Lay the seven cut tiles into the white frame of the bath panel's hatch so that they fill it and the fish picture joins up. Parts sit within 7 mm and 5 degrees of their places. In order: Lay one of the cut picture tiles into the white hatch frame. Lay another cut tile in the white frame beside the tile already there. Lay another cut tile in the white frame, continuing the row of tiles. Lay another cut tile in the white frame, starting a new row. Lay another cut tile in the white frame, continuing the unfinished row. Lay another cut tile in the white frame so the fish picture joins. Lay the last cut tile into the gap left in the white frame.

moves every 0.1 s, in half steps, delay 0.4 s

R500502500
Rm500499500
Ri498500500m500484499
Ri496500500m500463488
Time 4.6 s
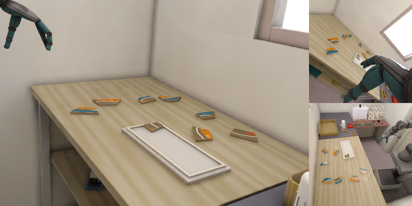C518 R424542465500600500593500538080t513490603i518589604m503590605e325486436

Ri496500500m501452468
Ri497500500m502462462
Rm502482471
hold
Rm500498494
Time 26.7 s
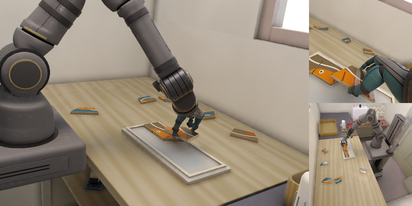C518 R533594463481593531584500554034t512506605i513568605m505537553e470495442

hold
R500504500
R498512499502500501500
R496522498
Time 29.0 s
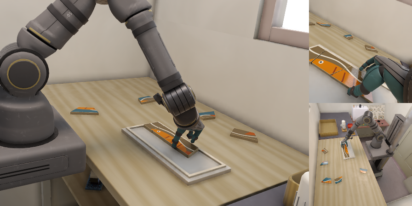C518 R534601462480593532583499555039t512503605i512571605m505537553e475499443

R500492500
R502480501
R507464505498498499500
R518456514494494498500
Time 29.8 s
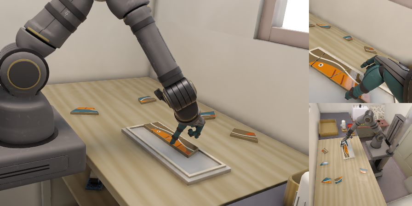C518 R534598462480593532583499556051t513496605i512583605m505536562e473497442

R637498603465460464500
R640502607466458460500
R638504606470460457500
R632508601474460457500
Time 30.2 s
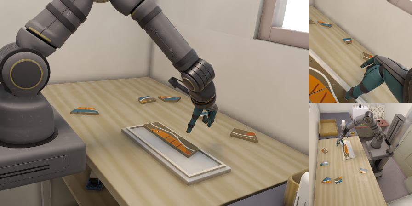C518 R547591471485597517575500566051t513496605i512583605m505536562e473498446

R609518583478468463500
R582530564486474471500
R550538537492484482500
R528542520496490488500
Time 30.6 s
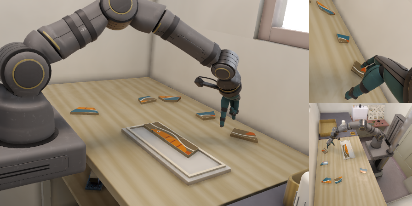C518 R571591488505600496557501582051t513496605i512583605m505536562e482514456

R512538507
R506530502
hold
R503510499
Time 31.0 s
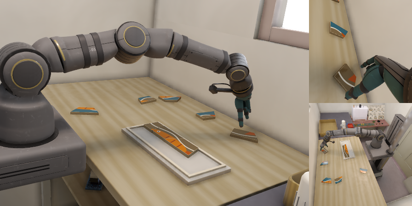C518 R584594497521597489545501589051t513496605i512583605m505536562e491534458

hold
hold
hold
R501516498t500502500i500497500
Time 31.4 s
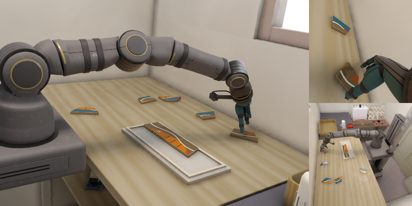C518 R586599498523597488543500590051t513496605i512583605m505536562e492539458

R501530498t500504500i500495500
R501538498t500504500i500495500
R501534498t500504500i500495500
R500522500t500504500i500495500
Ri500495500
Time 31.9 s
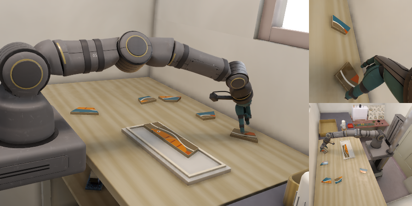C518 R586600498524596489543500590050t513496605i512582605m505536562e492540457

Rt500503500i500495500
Rt500503500i500495500
Rt500503500i500495500
Rt500503500i500495500
